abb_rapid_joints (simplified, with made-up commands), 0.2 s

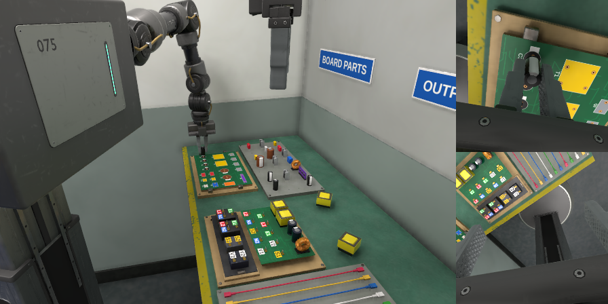R joints 151 -7 -132 96 -30 55 -159, 456 8 489, 0 0 -100, 0 -100 0, 110. L joints -7 103 -75 103 -8 0 26, 118 663 52, 0 0 -100, 92 39 0, 17. Torso joints 838. Base. Camera 473 -439 564, -20 89 -42, 98 20 -3
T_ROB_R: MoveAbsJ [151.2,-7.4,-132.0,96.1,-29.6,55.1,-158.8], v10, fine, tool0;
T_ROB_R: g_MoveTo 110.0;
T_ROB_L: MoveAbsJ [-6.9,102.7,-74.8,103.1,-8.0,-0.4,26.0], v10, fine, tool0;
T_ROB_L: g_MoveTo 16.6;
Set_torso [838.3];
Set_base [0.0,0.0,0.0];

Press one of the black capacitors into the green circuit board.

T_ROB_L: MoveAbsJ [-6.9,102.0,-74.6,102.7,-8.2,-0.7,25.9], v30, fine, tool0;
T_ROB_L: g_MoveTo 0.2;
